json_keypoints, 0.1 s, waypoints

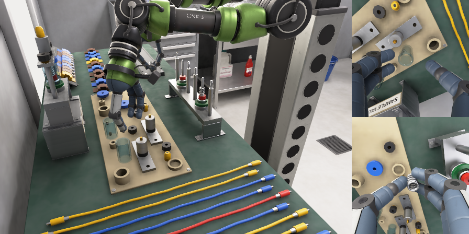R 377 -138 147, 0 0 -100, -98 18 0, 4, tips 0 -12 145, 12 10 147, -12 9 146. L 524 180 143, 0 0 -100, 64 77 0, 44, tips 0 31 146, 12 -31 147, -12 -30 147. Base. Camera 605 718 478, -30 -79 -53, -93 36 -2
{"right": {"points": [376.1, -137.7, 267.2, 388.5, -140.1, 147.3, 364.7, -135.7, 147.2], "thumb": [0.0, -11.7, 144.7], "index": [11.5, 10.3, 146.7], "middle": [-11.5, 9.1, 146.3]}, "left": {"points": [525.0, 179.7, 263.1, 544.9, 204.9, 143.1, 504.0, 155.2, 143.1], "thumb": [0.0, 31.1, 145.7], "index": [11.5, -30.5, 147.2], "middle": [-11.5, -30.2, 146.8]}, "base": [0.0, 0.0, 0.000]}

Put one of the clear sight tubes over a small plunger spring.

{"right": {"points": [308.8, -104.5, 308.4, 318.0, -106.5, 188.3, 298.4, -102.7, 188.4], "thumb": [0.0, -6.0, 142.3], "index": [11.5, 4.1, 144.2], "middle": [-11.5, 4.5, 144.4]}, "left": {"points": [543.1, 154.0, 209.4, 562.3, 180.2, 89.5, 524.5, 128.3, 89.3], "thumb": [0.0, 31.5, 145.9], "index": [11.5, -30.6, 147.1], "middle": [-11.5, -29.6, 146.7]}, "base": [0.6, -0.2, 0.001]}
